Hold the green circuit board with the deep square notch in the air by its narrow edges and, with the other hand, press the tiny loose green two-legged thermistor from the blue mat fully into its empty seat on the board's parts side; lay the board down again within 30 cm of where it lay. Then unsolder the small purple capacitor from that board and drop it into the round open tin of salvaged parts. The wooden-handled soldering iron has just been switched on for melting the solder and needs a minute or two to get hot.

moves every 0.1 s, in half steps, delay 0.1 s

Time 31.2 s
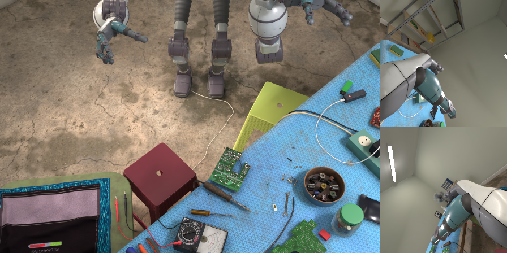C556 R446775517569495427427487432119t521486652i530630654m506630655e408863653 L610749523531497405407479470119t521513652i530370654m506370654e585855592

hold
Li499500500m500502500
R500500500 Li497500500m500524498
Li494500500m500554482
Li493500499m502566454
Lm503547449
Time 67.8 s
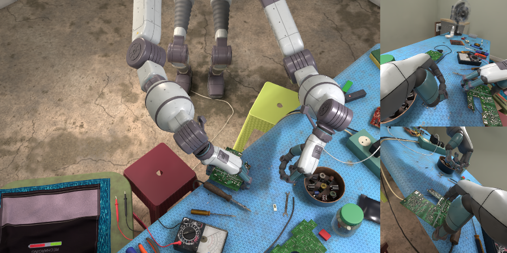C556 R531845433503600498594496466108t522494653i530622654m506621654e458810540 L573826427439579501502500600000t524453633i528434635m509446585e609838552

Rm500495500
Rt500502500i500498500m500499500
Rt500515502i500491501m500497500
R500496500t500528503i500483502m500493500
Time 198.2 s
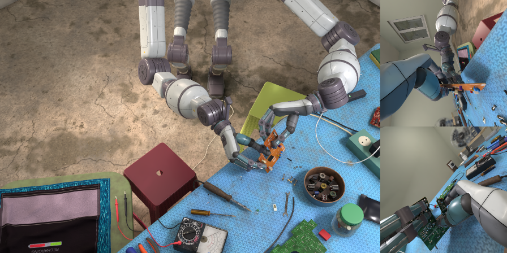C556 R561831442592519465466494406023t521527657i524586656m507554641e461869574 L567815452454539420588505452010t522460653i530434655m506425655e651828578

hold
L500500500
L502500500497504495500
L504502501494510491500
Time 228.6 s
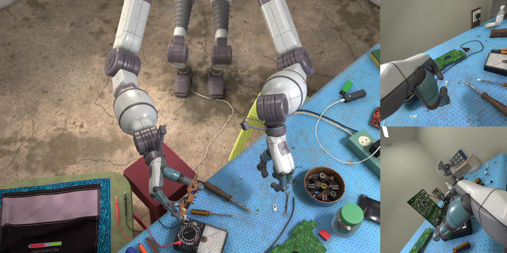C556 R498814396583520447450484415072t520493654i522620655m507551638e432837553 L561826416479596479441505580012t524465634i526419636m509446593e598829544

L483524483490466510500
L483522483490466510500
L480524484490466512500
L482522485490468510500
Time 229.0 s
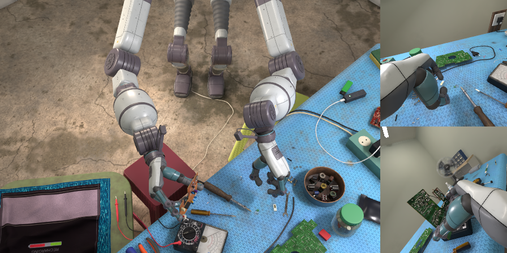C556 R498814396583520447450484415072t520493654i522620655m507551638e432837553 L557831412478592467422504563012t524465634i526419636m509446593e590833543

L484522485490470510500
L486518487490474508500
L490516490493478507500
L491508492495486503500
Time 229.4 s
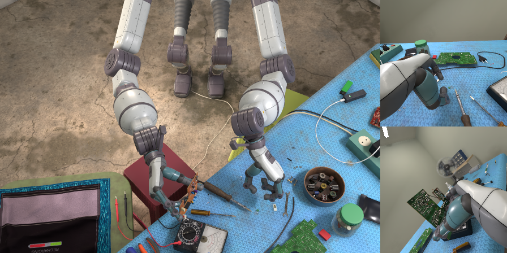C556 R498814396583520447450484415072t520493654i522620655m507551638e432837553 L554836409479588457411501545012t524465634i526419636m509446593e582835543

L496504497498494502500
hold
hold
hold
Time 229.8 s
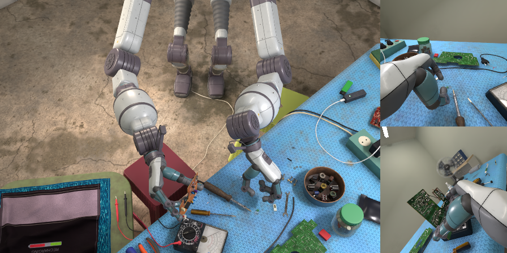C556 R498814396583520447450484415072t520493654i522620655m507551638e432837553 L553837408479586454409500541012t524465634i526419636m509446593e581835543

L499514492500508500500i500501499e510498502
L502528486500514500500t500498499i500503499m500500498
L504532487500516500500t500499500i500502500m500500499
L502530488500516500500i500501500
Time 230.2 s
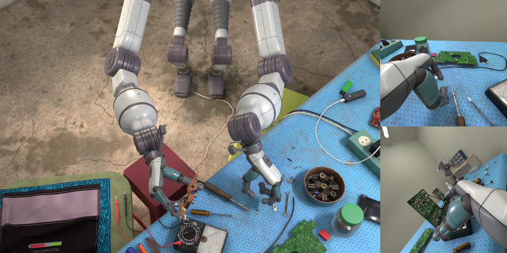C556 R498814396583520447450484415072t520493654i522620655m507551638e432836553 L553840406477587456412500547011t524464633i526420635m509446592e583836543

L502522490500514500500t500498499i500502499m500500498
R500498500 L503518492500510500500t500501500i500501500m500500501
L501512494500508502500t500499500i500499500
L499510494500506502500
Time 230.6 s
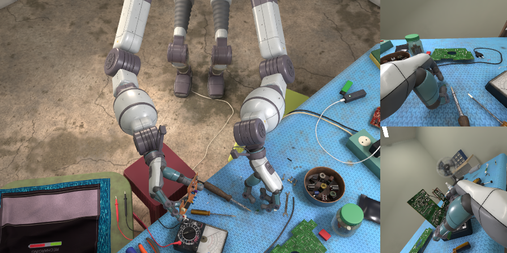C556 R498814396583520447450484415072t520493654i522620655m507551638e432836553 L554845404473587458416500554009t524463633i526422635m509446592e585837544

L501508496500504500500i500499500
L501508496500504500500
L500504498
hold
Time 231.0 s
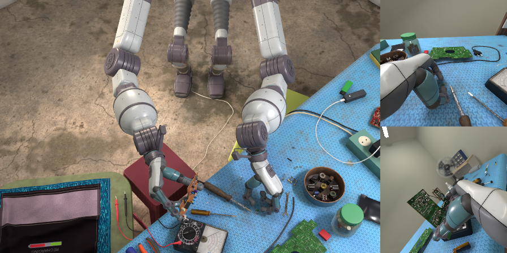C556 R498814396583520447450484415072t520493654i522620655m507551638e432836553 L554847403471587459418500557009t524463633i526420635m509446593e585837544

hold
L502502500
L503504496500498500500
L503506496
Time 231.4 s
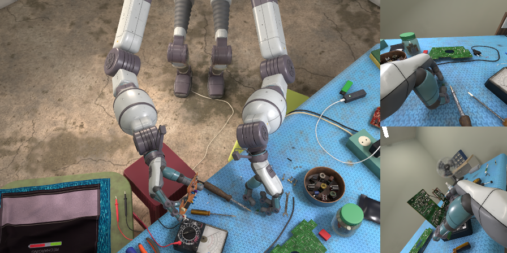C556 R498814396583520447450484415072t520493654i522620655m507551638e432836553 L554847403471587459418500557009t524463633i526420635m509446593e585837544

L503506496500498500500
L502508498
L500508498
L500510500
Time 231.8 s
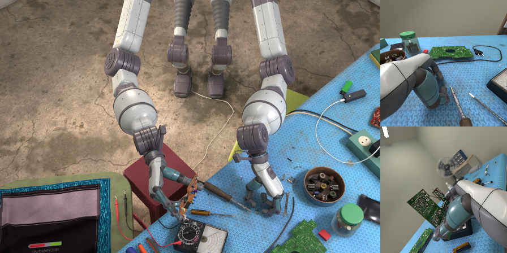C556 R498814396583520447450484415072t520493654i522620655m507551638e432836553 L554848403471587459417500556009t524463633i526420635m509446593e585837545

L500510500
L500500500
hold
Lt499501500
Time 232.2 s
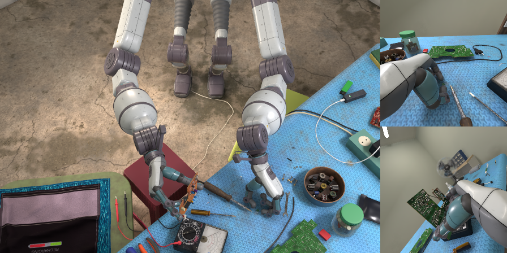C556 R498814396583520447450484415072t520493654i522620655m507551638e432836553 L554849403471587459417499556009t524462633i526420635m509446593e585837545

hold
hold
hold
L500496498510502492500t500498500i500502500
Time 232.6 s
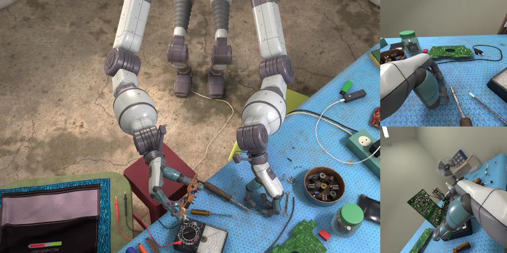C556 R498814396583520447450484415072t520493654i522620655m507551638e432836553 L554849403472587459417500556009t524463633i526420635m509446593e585837545

L501492496519504483500t500499500i500501500
L501490494526504480500t500498499i500502499m500500497
R500500500 L501494496526504480500t500498499i500502499m500501496
L501496496526506482500t500499501i500501501m500500501
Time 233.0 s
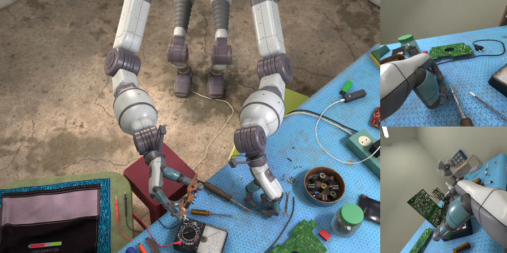C556 R498814396583520447450484415072t520493654i522620655m507551638e432836553 L555848402481594472419500558007t524461632i526422635m509446591e579826539

L500498498524506482500t500500501i500501500m500500501
L500496498514502488500i500500501m500499503
hold
Lm500500501
